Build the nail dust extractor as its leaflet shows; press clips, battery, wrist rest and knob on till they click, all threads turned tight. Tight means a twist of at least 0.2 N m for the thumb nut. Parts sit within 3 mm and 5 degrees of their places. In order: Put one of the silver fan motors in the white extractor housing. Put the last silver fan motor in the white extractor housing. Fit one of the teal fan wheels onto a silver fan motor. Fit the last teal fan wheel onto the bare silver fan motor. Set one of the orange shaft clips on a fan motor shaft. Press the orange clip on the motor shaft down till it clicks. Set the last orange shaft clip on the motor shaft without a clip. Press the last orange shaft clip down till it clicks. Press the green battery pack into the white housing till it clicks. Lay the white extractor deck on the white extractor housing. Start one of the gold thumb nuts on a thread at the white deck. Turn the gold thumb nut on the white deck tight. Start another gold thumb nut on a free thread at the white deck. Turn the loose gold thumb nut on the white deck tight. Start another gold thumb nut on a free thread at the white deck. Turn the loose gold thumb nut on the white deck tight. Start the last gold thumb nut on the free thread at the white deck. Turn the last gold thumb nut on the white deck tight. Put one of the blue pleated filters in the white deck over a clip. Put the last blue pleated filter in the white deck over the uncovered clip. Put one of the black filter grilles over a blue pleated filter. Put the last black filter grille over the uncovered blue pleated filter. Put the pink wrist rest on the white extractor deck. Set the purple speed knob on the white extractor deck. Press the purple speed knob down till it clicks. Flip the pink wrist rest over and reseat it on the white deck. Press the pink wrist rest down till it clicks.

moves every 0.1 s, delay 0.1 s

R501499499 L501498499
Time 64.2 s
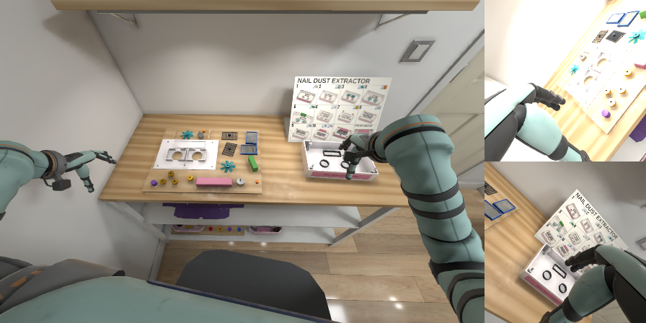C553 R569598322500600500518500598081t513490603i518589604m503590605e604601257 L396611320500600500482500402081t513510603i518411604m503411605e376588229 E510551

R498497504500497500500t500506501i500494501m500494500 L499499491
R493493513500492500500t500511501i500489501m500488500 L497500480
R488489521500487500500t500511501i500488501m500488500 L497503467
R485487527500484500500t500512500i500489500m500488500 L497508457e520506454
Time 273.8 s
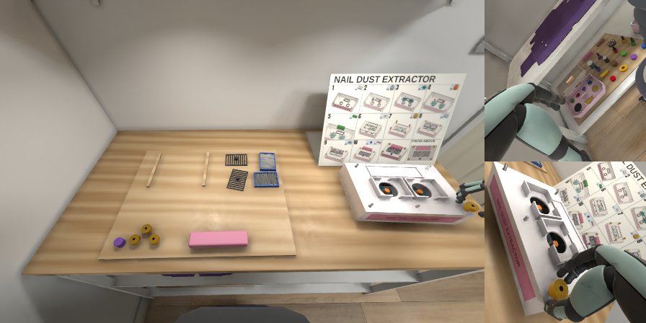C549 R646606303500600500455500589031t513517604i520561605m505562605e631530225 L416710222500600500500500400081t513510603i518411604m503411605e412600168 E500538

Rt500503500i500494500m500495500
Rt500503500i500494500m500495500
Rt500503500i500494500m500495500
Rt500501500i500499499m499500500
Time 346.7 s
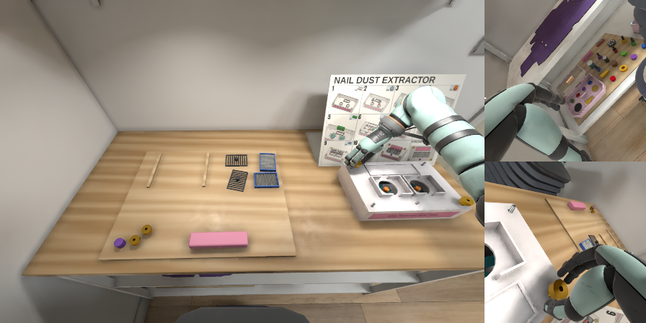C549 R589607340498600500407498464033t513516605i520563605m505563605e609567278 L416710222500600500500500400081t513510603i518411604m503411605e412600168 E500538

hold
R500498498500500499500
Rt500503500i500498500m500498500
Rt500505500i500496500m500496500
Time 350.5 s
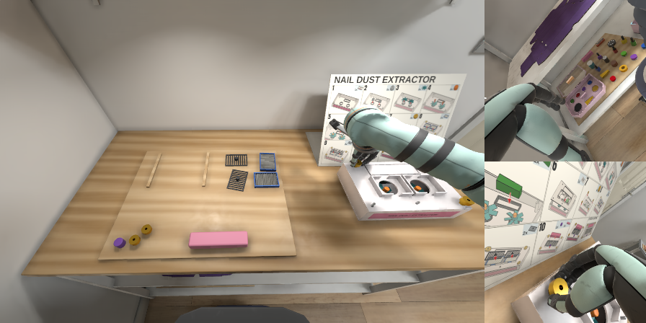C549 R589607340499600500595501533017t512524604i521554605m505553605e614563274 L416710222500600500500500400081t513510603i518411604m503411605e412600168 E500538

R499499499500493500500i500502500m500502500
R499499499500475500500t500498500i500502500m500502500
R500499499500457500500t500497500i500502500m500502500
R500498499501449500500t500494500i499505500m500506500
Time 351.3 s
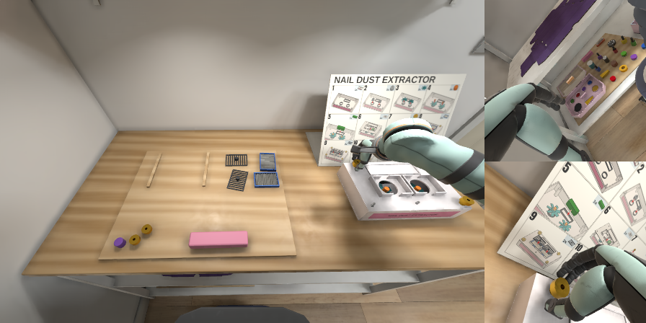C549 R589607340500600499526501597032t513518604i520562605m505562605e626564256 L416710222500600500500500400081t513510603i518411604m503411605e412600168 E500538

R500498500501447501500
R501498500501448501500
R501498500501448500500
R499498499501447500500
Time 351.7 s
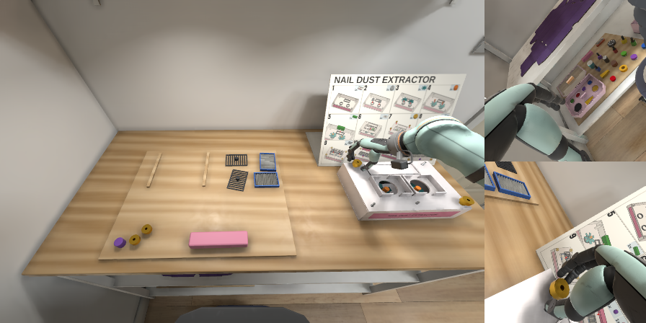C549 R589607340499600499449500586033t513517604i520562605m505562605e627564253 L416710222500600500500500400081t513510603i518411604m503411605e412600168 E500538

R498498499500446500500
R499498499500446500500
R499497499501447500500
R499498499501447499500
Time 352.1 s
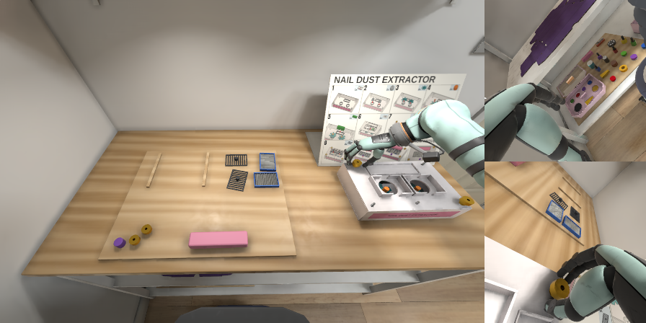C549 R589607340499600500403499523033t513517604i520562605m505562605e619569266 L416710222500600500500500400081t513510603i518411604m503411605e412600168 E500538

R499498499500450499500
R499497499500469498500
R500497499500489498500
hold
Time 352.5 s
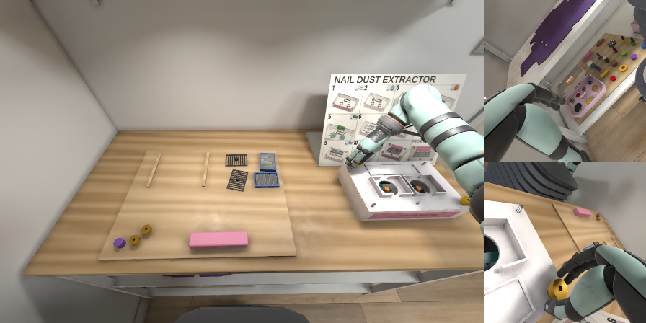C549 R589607340498600500409498458033t513517604i520562605m505562605e607565281 L416710222500600500500500400081t513510603i518411604m503411605e412600168 E500538

hold
R500499499t500503500i500497500m500497500
Rt500505500i500495500m500495500
Rt500505500i500495500
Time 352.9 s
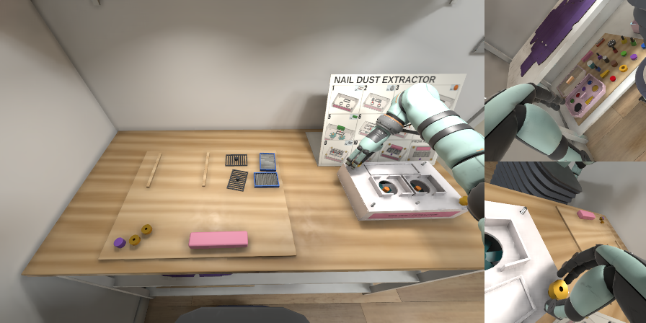C549 R589607340499600500410499456032t513517604i520562605m505562605e606565282 L416710222500600500500500400081t513510603i518411604m503411605e412600168 E500538

Rt500505500i500495500m500495500
Rt500504500i500495500m500495500
Rt500499500i500495500m500495500
Ri500495500m500495500
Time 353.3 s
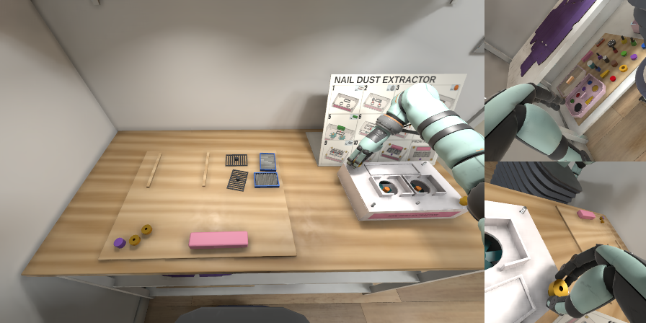C549 R589607340499600500410499457021t513522605i520555605m505556605e606565281 L416710222500600500500500400081t513510603i518411604m503411605e412600168 E500538

Rt500504499i500499499m500499499
Rt501510498i499497498m500497498
Rt501515497i499495498m500495498
R500498499500504500500t501514496i499493498m500494497
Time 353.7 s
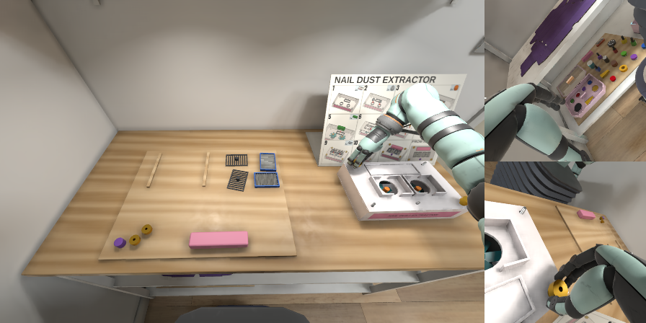C549 R589607340499600500410499457019t512522604i520554605m505554605e606565282 L416710222500600500500500400081t513510603i518411604m503411605e412600168 E500538

R499498499500523500500
R499499499500544500500
R500498498500553500500t503513496m500495498
R500498498500554500500
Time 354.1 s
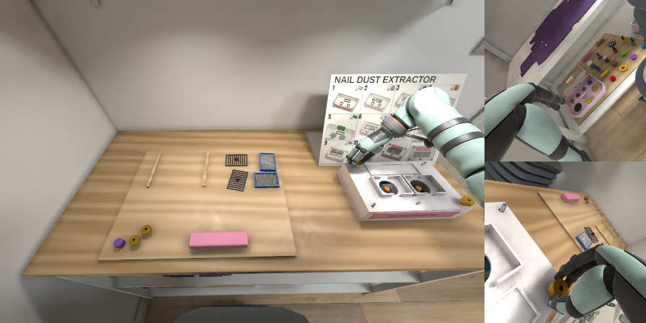C549 R589607340500600499401500489017t511524604i520553605m505553604e613568274 L416710222500600500500500400081t513510603i518411604m503411605e412600168 E500538

R500499499500555500500
R500499499500555501500
R500498499500555501500e517486471
R499499498500555500500
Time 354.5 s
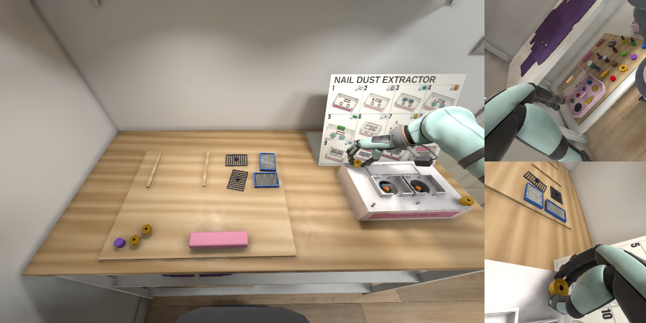C549 R589607340500600499425501566017t511524604i521554605m505553604e625566257 L416710222500600500500500400081t513510603i518411604m503411605e412600168 E500538

R499499498500554500500
R499499498500554500500
R499499499500555500500
R499499499500556500500t504511497i498491498m500493498
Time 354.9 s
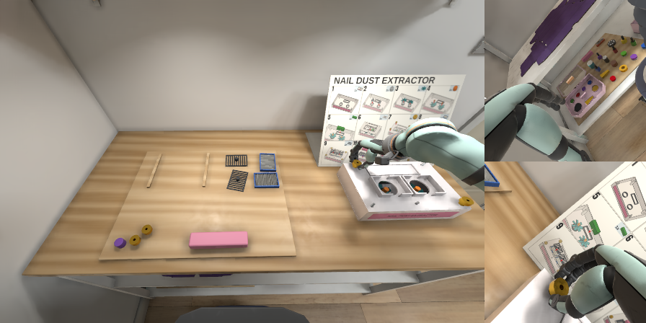C549 R589607340499600498497502600017t512525604i521554605m505554605e627561253 L416710222500600500500500400081t513510603i518411604m503411605e412600169 E500538

R499499499500555500500
R499499499500555499500
R499499499499555499500
R499499499499551499500
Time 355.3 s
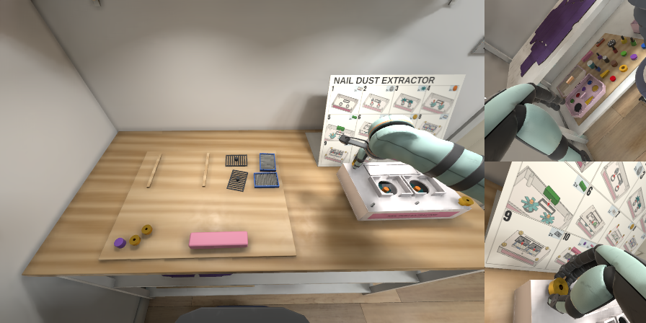C549 R589607341497600500572502569017t513524604i520554606m506553605e621564266 L416710222500600500500500400081t513510603i518411604m503411605e412600169 E500538

R499498499499532498500
hold
R499498499500502500500
hold
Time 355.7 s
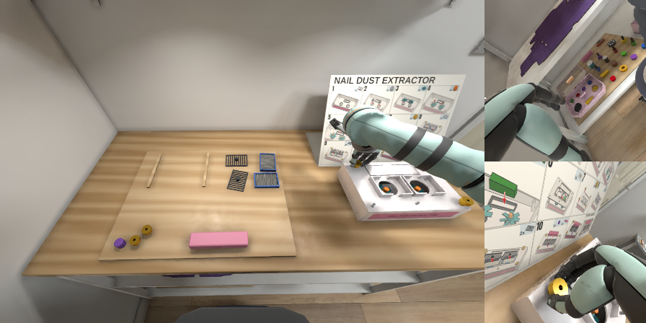C549 R590607340499600500596501527017t513524604i520554606m506553605e614562275 L416710222500600500500500400081t513510603i518411604m503411605e412600168 E500538

Rt502510498i499494498m500496499
R499499499500499500500t501503499i500498499m500499499
R499499499500498500500t500499500i500501500m500501500
R499499499500497500500i500501500m500501500
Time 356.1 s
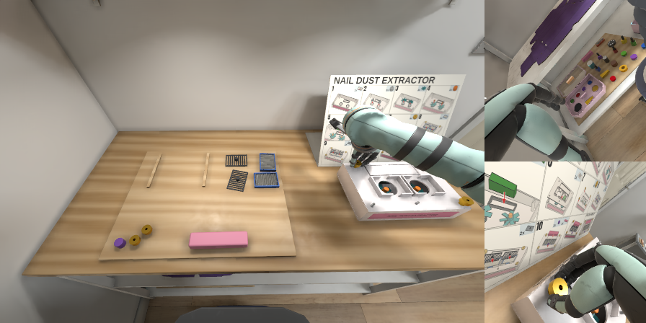C549 R589607340498600500596501528017t513524604i521554605m506553605e614562275 L416710222500600500500500400081t513510603i518411604m503411605e412600168 E500538

R499499500500493500500t500498500i500502500m500502500
R499499500500476500500t500497500i500502500m500502500
R500499499500458500500t500494500i499507500m500506500
R500498498501450500500t500495500m500507500
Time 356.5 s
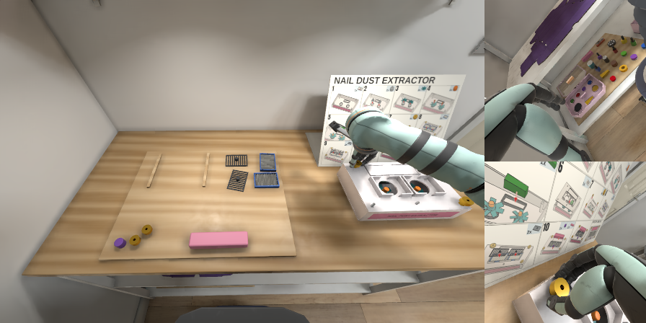C549 R589607340498600500590502544022t513522604i521557606m505556605e616564272 L416710222500600500500500400081t513510603i518411604m503411605e412600168 E500538

R500497499501448500500i499504500
R500498499501448500500m500502500
R500498499501448501500
R500498500501448501500
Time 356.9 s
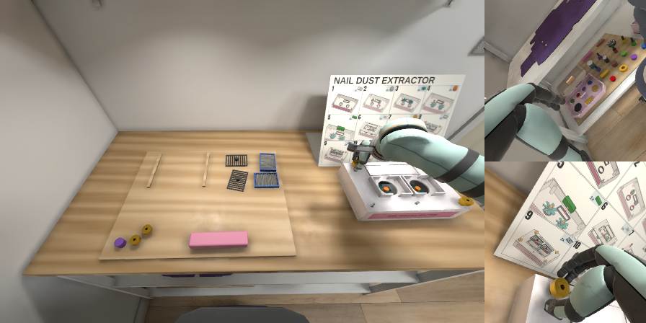C549 R589608340499600499533501594033t513517604i520563606m506563605e625564258 L416710223500600500500500400081t513510603i518411604m503411605e412600169 E500538

R500498500501449501500
R501498500501449501500
R501497500501449501500
R500498499501449501500e488519519
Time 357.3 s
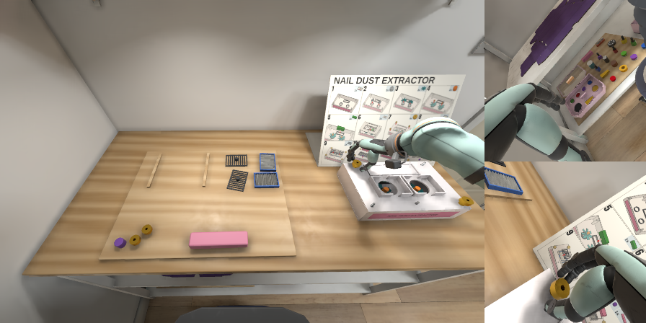C549 R589608341500600499457501590033t513517604i520563606m506562605e627563253 L416710223500600500500500400081t513510603i518411604m503411605e412601169 E500538

R499498499501448500500
R499498499501448500500
R499498499501448500500
R498498499501448499500
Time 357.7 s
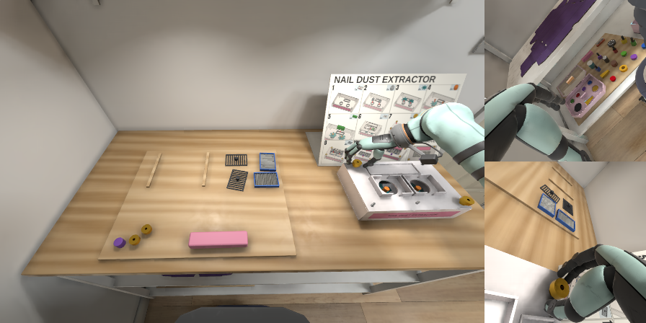C549 R589607340499600500406499534033t513517604i520563606m506562605e620569263 L416710222500600500500500400081t513510603i518411604m503411605e412600168 E500538

R499498499500452499500
R499497499500470499500
R500497499500489498500
hold
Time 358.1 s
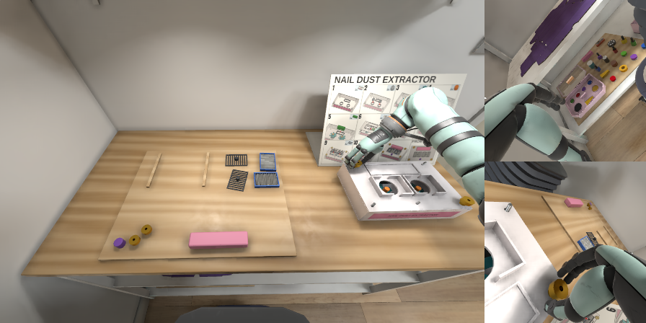C549 R589607340498600500404498471033t513517604i520563606m506562605e610567278 L416710222500600500500500400081t513510603i518411604m503411605e412600168 E500538

R501499499500500499500
R500499499
Rt500502500i500496499m500498500
Rt500505500i500494499m500495500
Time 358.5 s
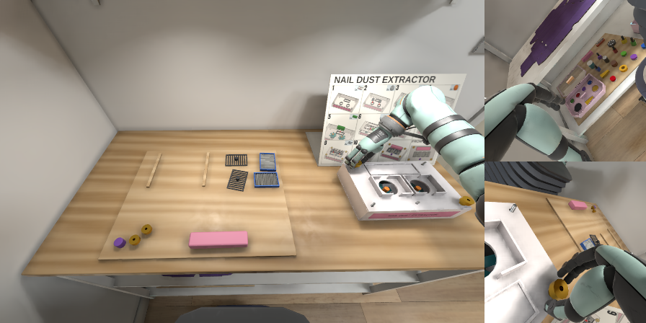C549 R589607340499600500405499469033t513517604i520563606m506562605e609566279 L416710222500600500500500400081t513510603i518411604m503411605e412600168 E500538

Ri500494500
Rm500495500
Rt500503500i500496500m500495500
Rt500503500i500495500m500495500
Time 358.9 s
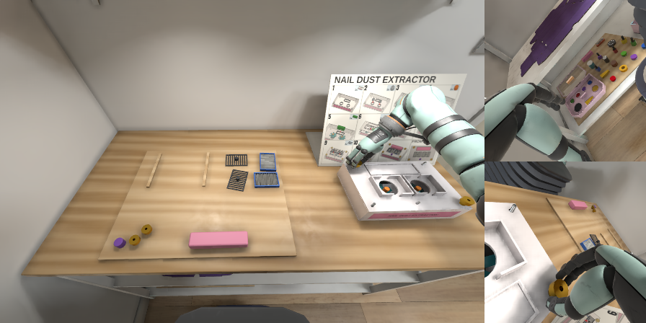C549 R589607340499600500405499469023t513521604i520557605m506557605e609566279 L416710222500600500500500400081t513510603i518411604m503411605e412600168 E500538

Rt500503500i500495500m500495500
Rt500501500i500499500m500499500
Rt501507499i500498499m500498499
Rt501512497i499495498m499495498
R500499499500504500500t501513496i499494498m499494497
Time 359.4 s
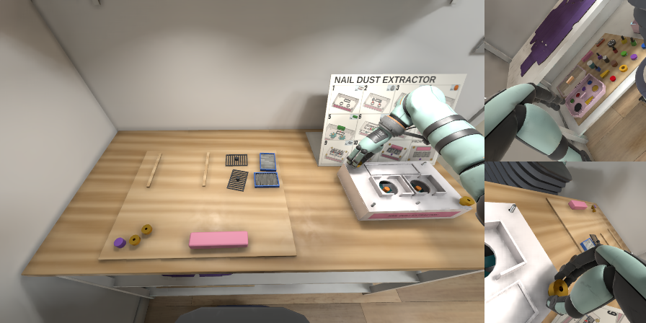C549 R589607340499600500405500469019t513522604i520554605m506554605e609566279 L416710222500600500500500400081t513510603i518411604m503411605e412600168 E500538

R500499499500522500500t501514496i499492498m500492497
R499499499499541500500
R500498498500550500500m500494498
R500498499500552500500
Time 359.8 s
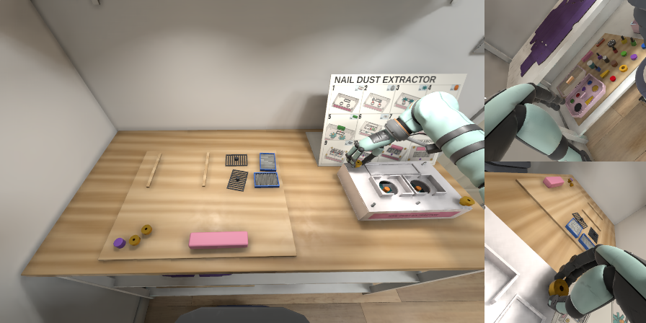C549 R589607340500600499401500511017t511523604i520553605m506553605e615568271 L416710222500600500500500400081t513510603i518411604m503411605e412600168 E500538

R500499499500552500500
R500499499500552501500
R500499499500552501500
R500499499500551500500t504513497
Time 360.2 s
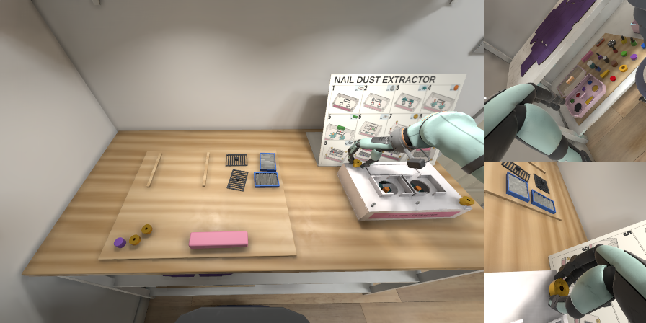C549 R589607341500600499437501578017t511524604i520553605m505553605e626566256 L416710222500600500500500400081t513510603i518411604m503411605e412600168 E500538

R499499498500551500500
R499499498500552500500
R499499498500552500500e492507515
R499499499500553500500
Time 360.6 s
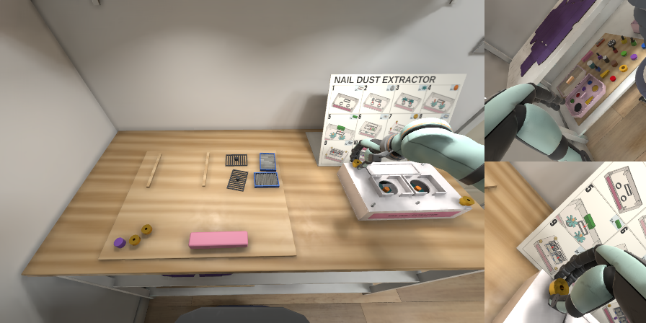C549 R589607340499600499510502600017t512525604i520554606m505554605e627560254 L416710222500600500500500400081t513510603i518411604m503411605e412600168 E500538

R499499499500553500500
R499499499500552499500
R499499499499552499500
R499499499499549499500
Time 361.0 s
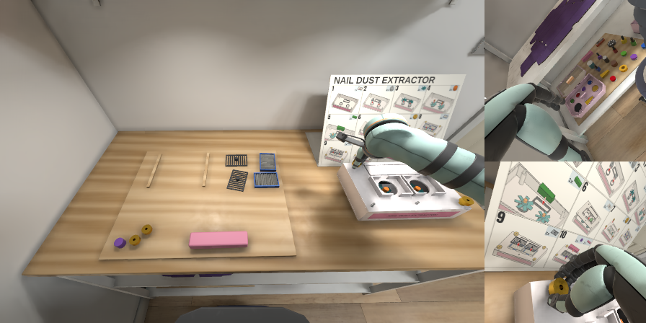C549 R589607340498600500578502563017t513524604i521554606m505553605e621564265 L416710222500600500500500400081t513510603i518411604m503411605e412600168 E500538

R499499499500530499500i498491497
R499498499500510499500
hold
hold
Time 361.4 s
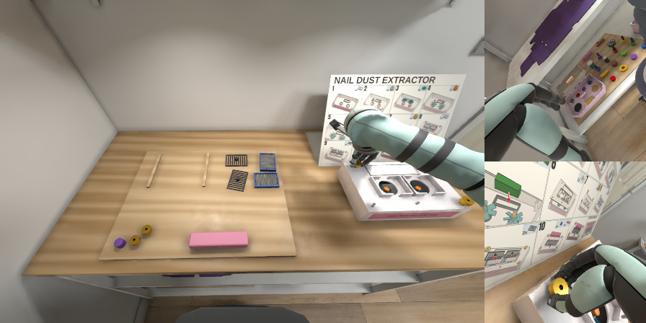C549 R589607340499600501595501531017t513524604i520554605m505553605e614563274 L416710222500600500500500400081t513510603i518411604m503411605e412600168 E500538

Rt502509497i499493498m500495498
R499499499500498500500t501503499i500498499m500498499
R499499499500497500500t500499500i500501500m500501500
R499499499500493500500t500499500i500501500m500501500
